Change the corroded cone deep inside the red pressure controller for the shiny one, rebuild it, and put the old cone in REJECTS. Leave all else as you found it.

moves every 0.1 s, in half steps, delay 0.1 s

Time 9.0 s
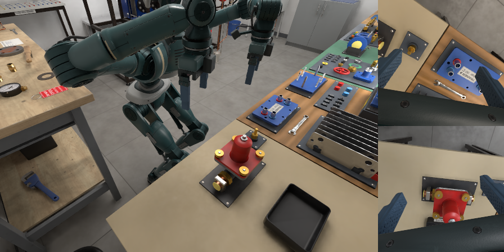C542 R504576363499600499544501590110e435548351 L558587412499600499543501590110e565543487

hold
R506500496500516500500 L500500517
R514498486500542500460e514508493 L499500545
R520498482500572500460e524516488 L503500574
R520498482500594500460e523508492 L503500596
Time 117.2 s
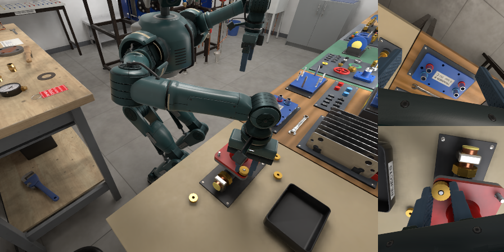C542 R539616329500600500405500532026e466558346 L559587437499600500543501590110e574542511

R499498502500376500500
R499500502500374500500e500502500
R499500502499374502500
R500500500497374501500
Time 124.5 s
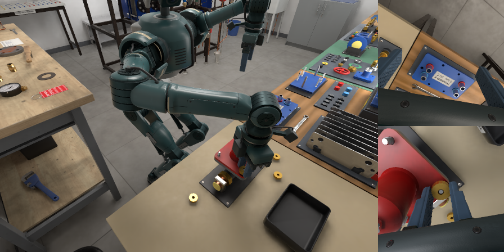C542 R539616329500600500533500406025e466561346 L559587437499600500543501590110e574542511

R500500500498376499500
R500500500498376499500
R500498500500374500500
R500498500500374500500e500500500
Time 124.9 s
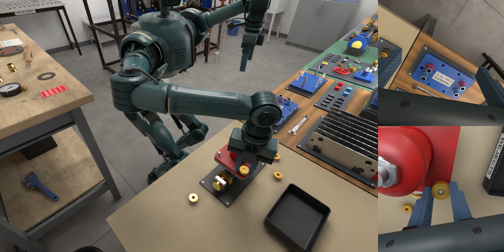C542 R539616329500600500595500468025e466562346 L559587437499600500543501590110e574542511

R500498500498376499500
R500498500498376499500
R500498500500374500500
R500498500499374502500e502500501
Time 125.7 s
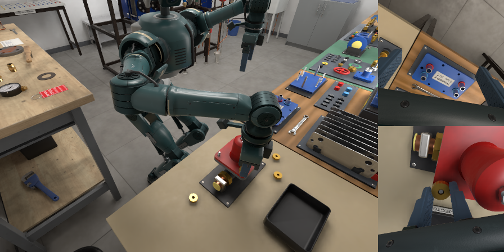C542 R539616329500600500532500595025e466563345 L559587437499600500543501590110e574542511

R500500500499500502500
hold
R500500500500500500510
R500500500498500499508
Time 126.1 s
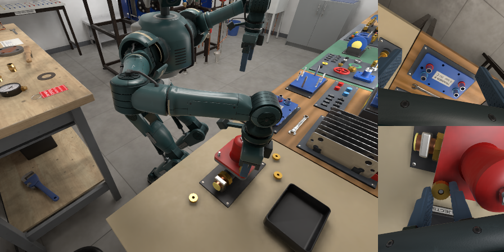C542 R539616329500600500532500595025e466563345 L559587437499600500543501590110e574542511

hold
hold
R500500500500526500500
R500500500502574501500
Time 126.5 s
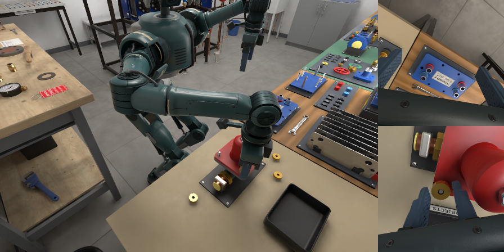C542 R539616329500600499533501594033e466563345 L559587437499600500543501590110e574542511

R500500500502610501500
R499500502503624499500e502492501
R500500500501626498500
R500498500500626500500
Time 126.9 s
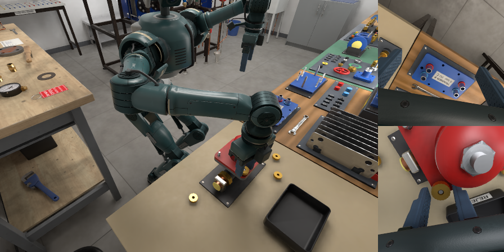C542 R539616329500600500590500544033e466562346 L559587437499600500543501590110e574542511

R500500500500626500500
R500500500500626500500
R500500500501626498500e502492501
R500500500501626498500
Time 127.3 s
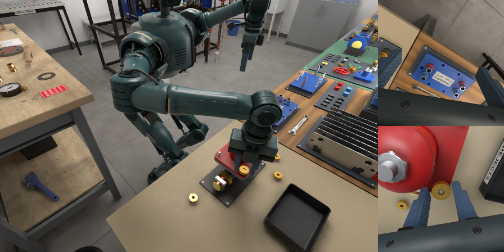C542 R539616329500600499590500457033e466562346 L559587437499600500543501590110e574542511

R500500500503624499500
R498500499503626499500
R500500500500626500500e499492502
R500500500500624500500
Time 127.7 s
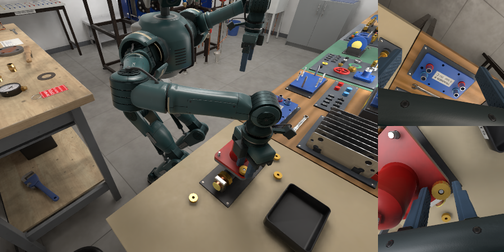C542 R539616329500600500523500403033e466561346 L559587437499600500543501590110e574542511

R502500501500624500500
R500502500503624499500e499492502
R500500500501626498500
R500498500500628500500
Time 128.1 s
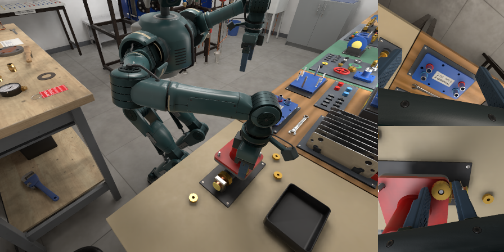C542 R539616329500600500438500422033e466559346 L559587437499600500543501590110e574542511

R500500500502624501500
R500500500502626501500
R500500500500624500500e501490503
R500500500500626500500
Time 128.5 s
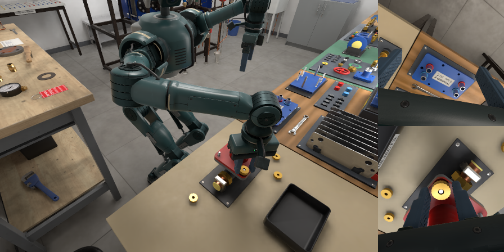C542 R539616329500600500400500500033e466559346 L559587437499600500543501590110e574542511

R500500500501600498467
R500500500501550498500
R500500500500514500500
hold
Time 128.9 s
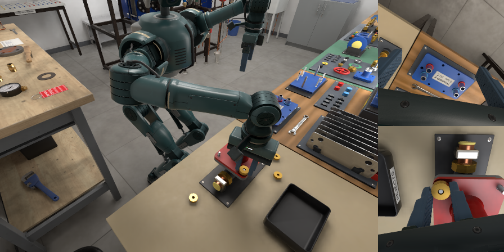C542 R539616329500600500415500553026e466557347 L559587437499600500543501590110e574542511

R500500500500472500500
R500500500500424500500
R500498500499388502500
R500498500499378502500e502500501
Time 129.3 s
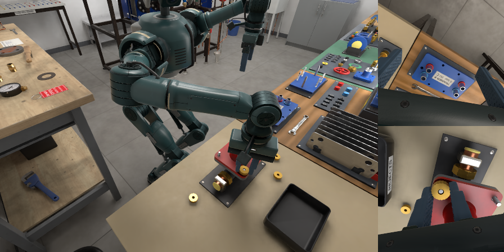C542 R539616329500600500402500522025e466558346 L559587437499600500543501590110e574542511

R500498500498374499500
R500498500498374499500
R500498500499374502500
R500498500499374502500
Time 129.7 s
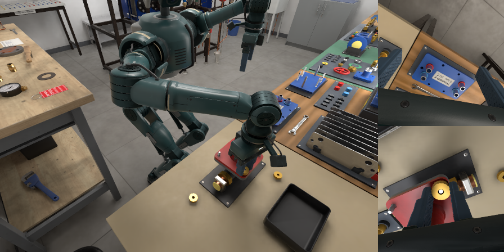C542 R539616329500600500422500437025e466559346 L559587437499600500543501590110e574542511

R500500500498374499500e503500499
R500500500498374499500
R500500500498374499500
R500500500497374501500
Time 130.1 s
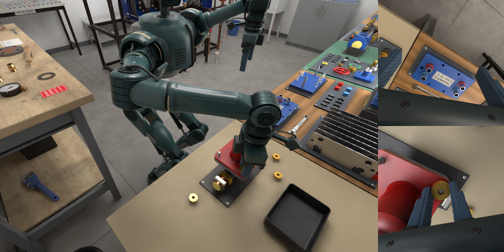C542 R539616329500600500500500400025e466560346 L559587437499600500543501590110e574542511

R500498500497374501500
R500498500497376501500e500500500
R500498500498374499500
R502498501498374499500
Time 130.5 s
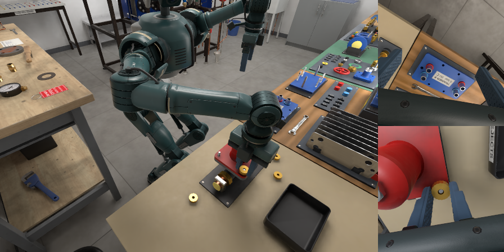C542 R539616329500600500578500438025e466561346 L559587437499600500543501590110e574542511

R500498500498374499500
R499498502498374499500e498500499
R499498502500374500500
R499498502500374500500
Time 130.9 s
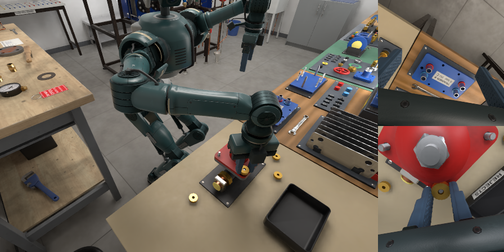C542 R539616329500600499597500523025e466562346 L559587437499600500543501590110e574542511

R499498502500374500500
R499498502500376500500
R499498502500400500500e500500500
R500498500500448500500
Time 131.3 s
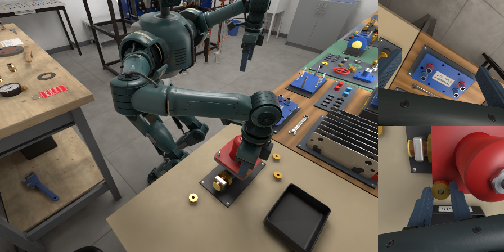C542 R539616329500600500544500590025e466563345 L559587437499600500543501590110e574542511

hold
hold
hold
R499500502498500499510
R500500500498500499508
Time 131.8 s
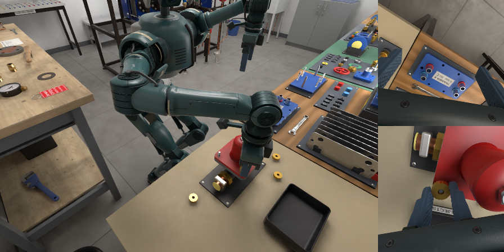C542 R539616329500600500532500595025e466563345 L559587437499600500543501590110e574542511

hold
R500500500
R499500502502528501500
R500500500502576501500
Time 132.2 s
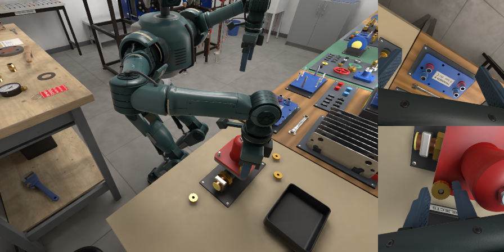C542 R539615329500600499531500595033e466563345 L559587437499600500543501590110e574542511

R500500500502610501500
R500500500500622500500e499492502
R500500500500624500500
R500500500500626500500
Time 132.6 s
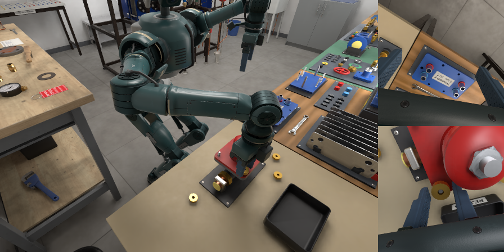C542 R539615329500600500584500554033e466562346 L559587437499600500543501590110e574542511

R500500500501626498500
R500500500501626498500e497492501
R500500500501626498500
R500500500503626499500
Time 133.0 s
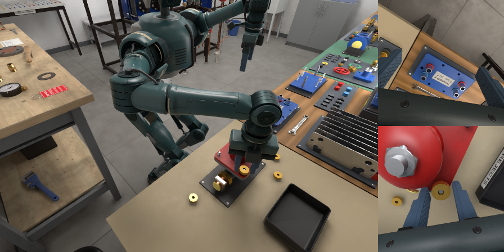C542 R539615329500600499595500468033e466561346 L559587437499600500543501590110e574542511

R498500499503626499500
R498500499502626501500e499492502
R500500500500624500500
R502500501500624500500
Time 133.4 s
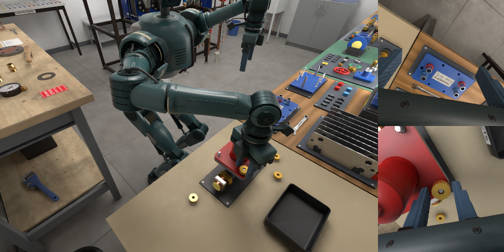C542 R539616329500600500533500406033e466560346 L559587437499600500543501590110e574542511

R500500500500626500500
R500500500502626501500e501492503
R500500500501626498500
R500500500501624498500
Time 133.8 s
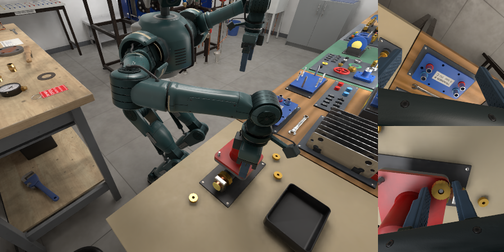C542 R539616329500600500447500415033e466559346 L559587437499600500543501590110e574542511

R500500500500624500500
R500500500502626501500e503488503
R500500500500626500500
R500498500501626498500
